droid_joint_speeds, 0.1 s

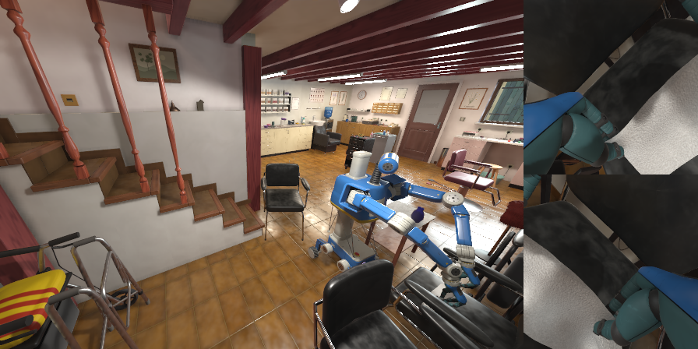R joints 95 28 -121 68 97 -36 56, 665 -68 549, -26 -3 -97, 96 10 -26, 2, tips 16 29 125, 17 47 124, 4 46 125. L joints 95 38 -122 79 86 -37 74, 645 134 549, -25 -3 -97, -96 -10 26, 2, tips 13 -35 125, 22 -51 126, 2 -54 127. Torso joints 332. Base. Camera 840 -1274 1580, -85 35 -39, 38 92 1

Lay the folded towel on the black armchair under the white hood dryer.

[-0.24, -0.23, 0.03, -0.50, -0.04, 0.12, -0.13, 1.00, 0.000, 0.000, 0.000, 0.000, 0.000, 0.000, 0.000, 0.000, 0.000, -0.14, -0.22, -0.11, -0.38, -0.09, 0.20, 0.05, 1.00, 0.000, 0.000, 0.000, 0.000, 0.000, 0.000, 0.000, 0.000, 0.000, 0.001, 0.000, 0.000, 0.00]
